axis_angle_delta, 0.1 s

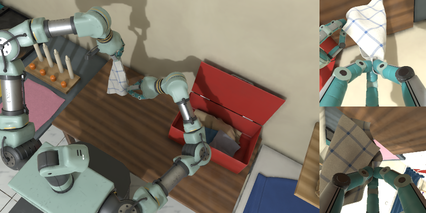R 502 53 226, -13 77 -62, -98 -20 -5, 0, tips 0 -7 148, 5 5 148, -7 4 149. L 520 131 384, 36 -6 -93, -15 98 -12, 0, tips 0 8 148, 5 -3 147, -5 -4 148. Base. Camera -84 -304 1232, 49 18 -85, 49 -87 10

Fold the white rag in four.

right position: -0.7 -0.9 0.5; rotation: -0.72 -0.54 -0.43 3.5; gripper: 2.1; thumb: 0.0 2.0 -1.2; index: -2.3 -1.5 -1.8; middle: 2.6 -1.5 -2.0
left position: -0.9 0.4 -0.3; rotation: -0.38 0.09 0.92 11.9; gripper: 1.9; thumb: 0.0 -2.0 -1.1; index: -2.1 1.2 -1.6; middle: 2.4 1.5 -1.8
